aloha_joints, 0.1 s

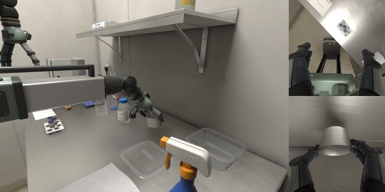R joints 41 87 182 4 -48 -96, 628 -660 81, 51 -38 -77, 59 81 0, 73, tips 0 -49 145, 12 40 147, -12 42 147. L joints -29 116 208 0 -115 119, 549 -103 325, 1 0 -100, 0 -100 0, 126, tips 0 75 145, 12 -74 147, -12 -74 147. Torso joints 688. Camera -37 -704 397, 94 12 -31, 13 -99 0
[-0.499, 2.017, 0.208, -0.001, -2.011, 2.069, 1.00, 0.000, 0.075, 0.145, 0.012, -0.074, 0.147, -0.012, -0.074, 0.147, 0.719, 1.523, 0.182, 0.068, -0.832, -1.684, 0.58, 0.000, -0.049, 0.145, 0.012, 0.040, 0.147, -0.012, 0.042, 0.147, 0.688]

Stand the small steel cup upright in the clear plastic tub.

[-0.499, 2.017, 0.208, -0.001, -2.011, 2.069, 1.00, 0.000, 0.075, 0.145, 0.012, -0.074, 0.147, -0.012, -0.074, 0.147, 0.819, 1.575, 0.180, 0.107, -0.889, -1.745, 0.47, 0.000, -0.036, 0.145, 0.012, 0.029, 0.146, -0.012, 0.030, 0.146, 0.688]
